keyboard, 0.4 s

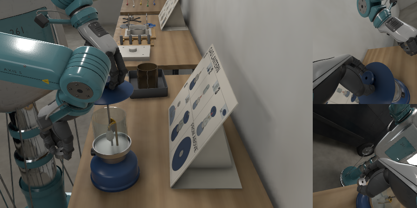R -202 390 501, 0 100 0, -74 0 67, 19, tips 15 29 124, 24 63 125, 6 62 125. L -128 311 666, -1 100 1, -83 -1 56, 38, tips 15 -18 124, 21 -72 126, 4 -70 125. Base. Camera 608, -1 49 87, 100 2 0

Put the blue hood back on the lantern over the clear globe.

R> x14 L> f7 s2 x15
